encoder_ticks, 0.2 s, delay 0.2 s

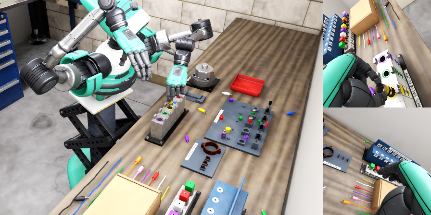R joints 153 58 -80 99 -80 109 -138, 430 -253 1239, 0 0 -100, 100 0 0, 96, tips 15 -12 123, 21 106 124, 4 106 125, -13 107 122, -28 104 102. L joints 130 38 -90 112 110 -61 9, 435 -32 1024, 0 1 -100, -37 93 1, 8, tips 15 -31 124, 16 -62 125, 7 -45 63, -10 -42 56, -22 -42 51. Torso joints 152. Base. Camera 1051 -952 1744, -48 67 -57, 78 62 7
3790,2712,1139,3170,1133,3286,482,96,15,-12,123,21,106,124,4,106,125,-13,107,122,-28,104,102,3528,2476,1027,3321,3294,1354,2150,8,15,-31,124,16,-62,125,7,-45,63,-10,-42,56,-22,-42,51,152,0,0,2048

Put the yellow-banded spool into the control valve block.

3790,2712,1139,3170,1133,3286,482,96,15,-12,123,21,106,124,4,106,125,-13,107,122,-28,104,102,3523,2477,1024,3326,3288,1359,2152,0,16,-41,121,17,-52,123,7,-45,63,-10,-42,56,-21,-41,51,152,0,0,2048
